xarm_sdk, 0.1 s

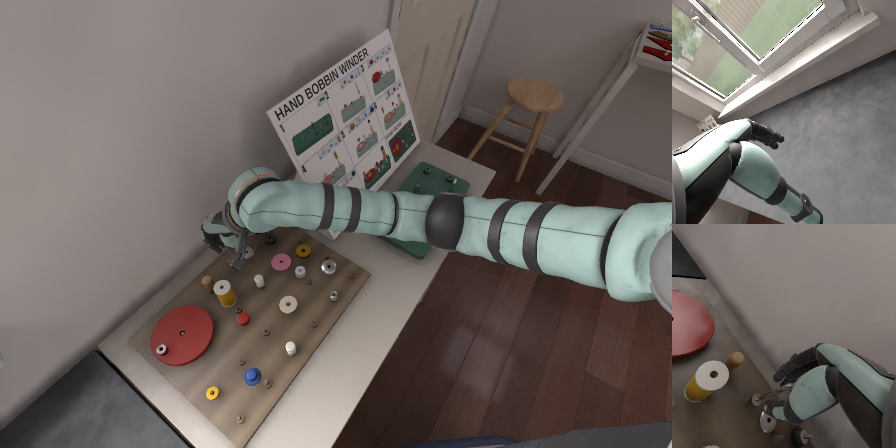R 561 -492 79, 0 -1 -100, 87 -50 0, 23, tips 13 22 105, 20 57 106, 6 57 106. L 537 158 319, 0 0 -100, -100 0 0, 81, tips 13 10 103, 18 -89 104, 3 -90 105. Base. Camera 402 -136 612, -7 -60 -79, -100 8 3
right.set_servo_cartesian([560.6, -492.5, 78.9, -180.0, 0.3, 60.2])
right.set_gripper_position(240)
right.move_thumb(12.9, 21.8, 104.6)
right.move_index(19.9, 57.4, 105.9)
right.move_middle(5.5, 57.0, 105.8)
left.set_servo_cartesian([537.1, 158.2, 318.7, 179.9, 0.2, -90.0])
left.set_gripper_position(850)
left.move_thumb(12.8, 10.3, 103.3)
left.move_index(17.8, -89.0, 104.3)
left.move_middle(3.4, -89.5, 105.3)
base.move(0.0, 0.0, 0.0)

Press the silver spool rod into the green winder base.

right.set_servo_cartesian([560.1, -492.5, 67.0, -180.1, 0.3, 60.2])
right.set_gripper_position(244)
right.move_thumb(13.1, 21.8, 104.6)
left.set_servo_cartesian([537.7, 158.7, 318.3, 179.8, 0.1, -90.0])
